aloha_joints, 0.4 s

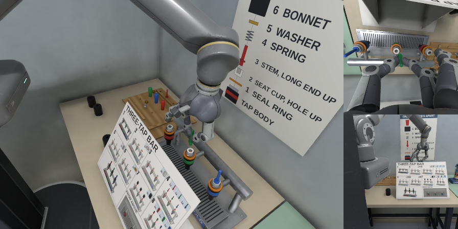R joints 1 49 -27 78 -132 -75 57, 670 -177 255, -4 10 -99, -34 93 10, 3, tips 0 -15 176, 30 94 177, 0 11 178, -30 95 176. Torso joints 887. Camera 473 -584 703, 22 73 -65, 97 -24 6
[0.026, 0.847, -0.468, 1.361, -2.300, -1.314, 0.989, 0.02, 0.000, -0.015, 0.176, 0.030, 0.094, 0.177, 0.000, 0.011, 0.178, -0.030, 0.095, 0.176, 0.887]

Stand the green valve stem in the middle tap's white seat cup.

[0.038, 0.853, -0.473, 1.356, -2.299, -1.314, 0.976, 0.00, 0.000, -0.008, 0.172, 0.030, 0.094, 0.177, 0.000, -0.001, 0.173, -0.030, 0.095, 0.175, 0.887]
